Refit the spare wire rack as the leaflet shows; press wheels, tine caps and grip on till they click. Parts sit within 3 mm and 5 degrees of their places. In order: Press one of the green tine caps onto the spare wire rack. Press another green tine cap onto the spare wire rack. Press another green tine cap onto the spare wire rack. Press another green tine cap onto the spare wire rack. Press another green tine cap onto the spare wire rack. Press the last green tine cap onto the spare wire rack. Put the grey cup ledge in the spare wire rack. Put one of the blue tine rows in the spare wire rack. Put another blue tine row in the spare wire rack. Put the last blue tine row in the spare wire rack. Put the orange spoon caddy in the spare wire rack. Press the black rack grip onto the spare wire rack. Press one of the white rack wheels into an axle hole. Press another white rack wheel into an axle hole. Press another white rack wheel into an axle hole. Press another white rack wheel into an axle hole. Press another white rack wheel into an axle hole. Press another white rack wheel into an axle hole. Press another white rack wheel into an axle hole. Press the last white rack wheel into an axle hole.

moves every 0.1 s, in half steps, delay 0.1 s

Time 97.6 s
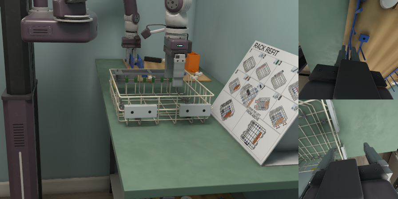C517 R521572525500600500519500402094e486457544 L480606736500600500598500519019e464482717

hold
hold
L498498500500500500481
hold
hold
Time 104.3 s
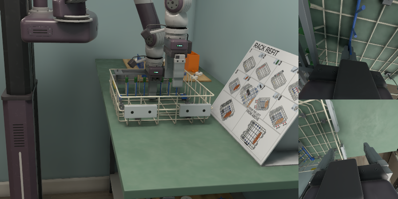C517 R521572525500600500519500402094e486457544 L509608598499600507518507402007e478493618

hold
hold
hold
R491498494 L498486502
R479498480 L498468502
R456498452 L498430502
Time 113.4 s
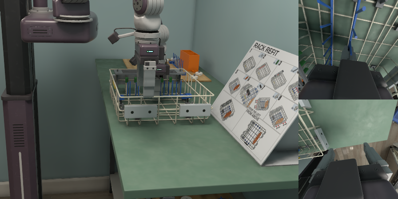C517 R500572499500600500519500402094e474457529 L512603585503600501518501402005e476493615

L495524503
L497524504
L497520504
hold
hold
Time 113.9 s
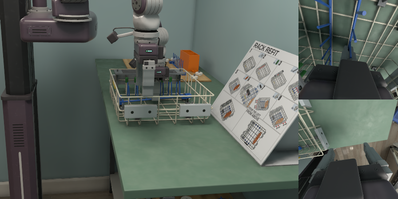C517 R499572499500600500519500402094e474457529 L511605585502600501518500402005e477495614

hold
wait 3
L497506504
L497494504
L497476504
L497460504
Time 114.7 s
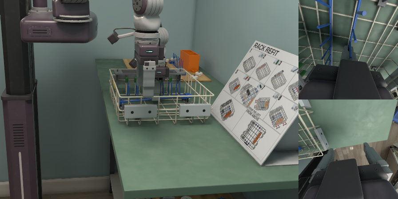C517 R500573499500600500519500402094e474457529 L511605585502600501518501402005e476495614

L497468504
L497484504
hold
hold
hold
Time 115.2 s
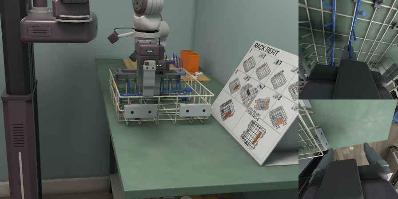C517 R500572499500600500519500402094e474457529 L511600585502600501518500402005e476490615

hold
hold
hold
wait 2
L500504502497498508500
L498508502494498513500
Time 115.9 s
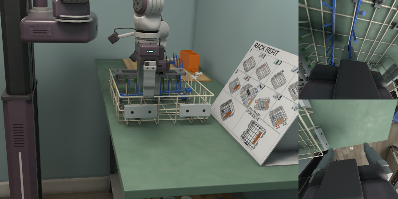C517 R500572499500600500519500402094e474457529 L511600585501600501518500402005e476490615

L498512502
L498514502
L498516502
L498518502500500500500
L498520502
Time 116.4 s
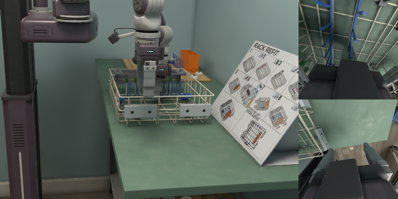C517 R500572499500600500519500402094e474457529 L511604585495600498519499402005e478494616

L500518502
L498512502
L498506502
hold
hold
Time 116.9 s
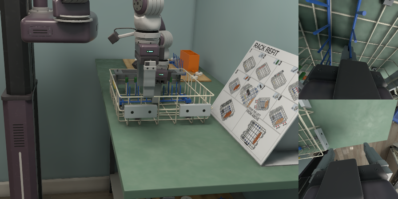C517 R500572499500600500519500402094e474457529 L511608585495600498519499402005e479498616

hold
hold
hold
L498498502500500498512
hold
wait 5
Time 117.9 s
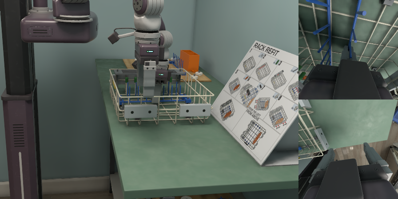C517 R500572499500600500519500402094e474457529 L511608585495600498519499402013e479498616

hold
hold
hold
R486498500 L498486502
R470498499 L498468502
R434498495 L498432502
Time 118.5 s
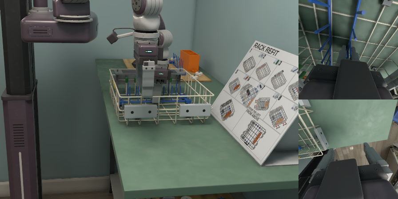C517 R498572499500600500519500402094e474457529 L511606585496600498519499402017e478497616

R400498489 L498398502
R375498486 L499384508500498500500
R365498484 L502392523500494502503
R365498484 L512426557500482502500
R373498484 L521462591502472500500
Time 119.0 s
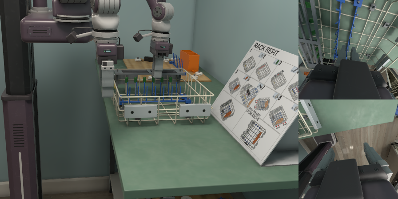C517 R470572495501600501519500402094e459453526 L512581588496600497522498402020e475478620

R404498491 L528488617502464500500
R438498495 L532496631502458500500
R470498499 L533500636502456500500
L533500636502456498500
L533500638502458498500
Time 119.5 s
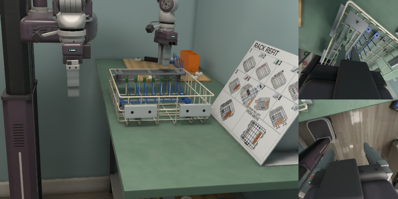C517 R453572493501600501519500402094e447452523 L519579620497600496554498416020e479469637

L531498637504456499500
L531500637504456499500
L531500637504456499500
L531500637502458498500
L533500638502456498500
